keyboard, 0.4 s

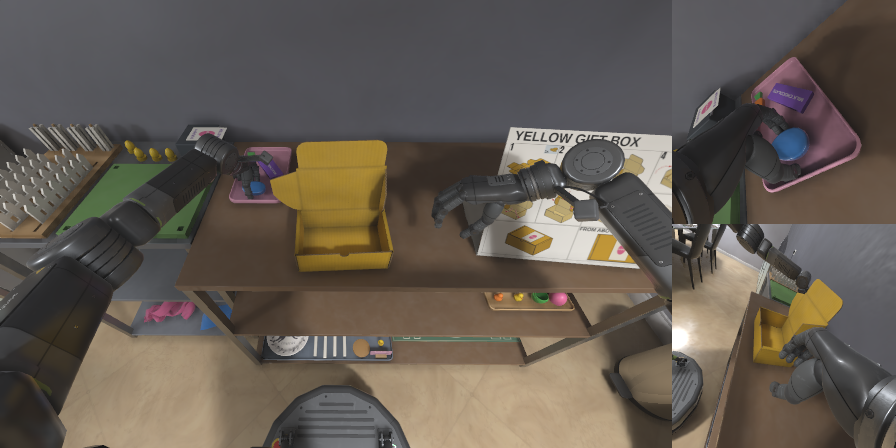R 234 423 340, -30 95 -8, -91 -26 33, 41, tips 15 19 125, 21 74 126, 4 75 125, -12 74 122, -27 77 110. L -252 557 601, -1 100 0, 3 0 -100, 59, tips 15 -10 125, 24 -84 125, 6 -83 125, -10 -40 67, -21 -39 60. Base. Head 0 49. Camera 1395, 0 77 63, 100 0 0

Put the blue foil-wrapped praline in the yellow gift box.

L> s2 x14 thumb 0 -2 0 index 0 4 0 middle 0 5 0
